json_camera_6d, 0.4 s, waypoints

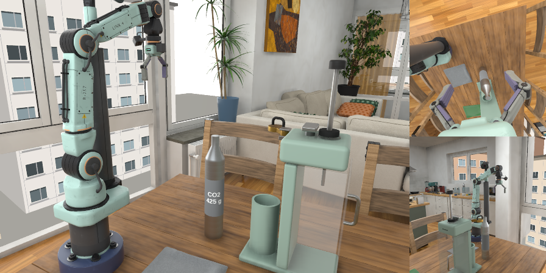R -155 -180 918, 1 96 28, 46 -25 85, 92. Camera 551, 1 -97 -26
{"arm": {"position": [-0.155, -0.180, 0.918], "rotation": [-0.889, -0.125, 0.441, 0.458, -0.254, 0.852], "gripper": 0.092}}

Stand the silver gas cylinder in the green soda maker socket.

{"arm": {"position": [-0.046, -0.090, 0.915], "rotation": [-0.930, 0.233, 0.284, 0.146, -0.475, 0.868], "gripper": 0.092}}
